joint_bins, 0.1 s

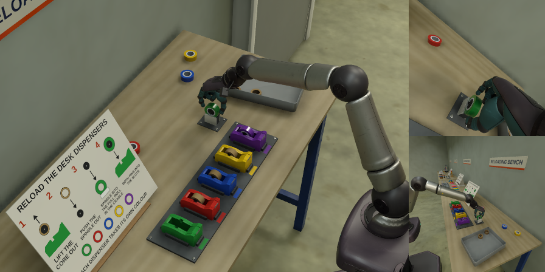R joints 18 38 7 73 7 34 -19, 702 -115 70, 0 0 -100, 100 0 0, 36, tips 16 12 124, 15 82 126, 7 43 74, -10 41 66, -21 39 59. Torso joints 565. Base. Camera -3 1179 1440, 35 -61 -72, -87 -50 0

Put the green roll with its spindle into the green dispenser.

128 128 128 128 128 128 128 77 128 128 128 128 128 128 128 128 128 128 128 128 128 128 128 128 128 128 128
